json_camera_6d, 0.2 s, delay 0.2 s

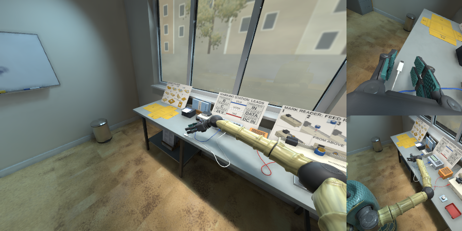R 133 109 937, -70 30 65, 53 -40 75, 46. Base. Camera 621, 0 -88 -48
{"arm": {"position": [0.133, 0.109, 0.937], "rotation": [-0.486, -0.866, -0.122, 0.526, -0.401, 0.750], "gripper": 0.046}, "base": [0.000, 0.000, 0.000]}

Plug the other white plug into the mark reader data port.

{"arm": {"position": [0.128, 0.124, 0.944], "rotation": [-0.464, -0.881, -0.094, 0.580, -0.383, 0.719], "gripper": 0.028}, "base": [0.000, 0.000, 0.000]}
